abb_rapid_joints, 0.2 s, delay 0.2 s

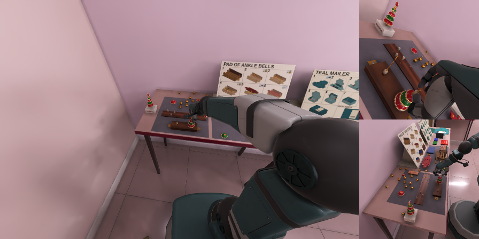R joints -11 -2 126 15 0, 515 102 81, 7 1 -100, 98 18 7, 8, tips 18 30 106, 18 64 108, 6 43 73. Torso joints 476. Base. Camera 22 173 579, 70 0 -72, 0 -100 0
MoveAbsJ [-10.7,-2.3,126.5,14.9,0.2], vmax, fine, tool0;
g_MoveTo 8.2;
Set_thumb [17.6,30.3,106.3];
Set_index [17.6,63.7,108.1];
Set_middle [6.4,43.4,73.4];
Set_torso [475.8];
Set_base [0.0,0.0,0.0];

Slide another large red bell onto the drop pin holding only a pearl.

MoveAbsJ [-12.4,5.5,111.2,23.2,-0.1], vmax, fine, tool0;
g_MoveTo 29.8;
Set_thumb [14.8,15.2,107.7];
Set_index [15.6,78.7,108.1];
Set_middle [6.3,43.6,73.6];
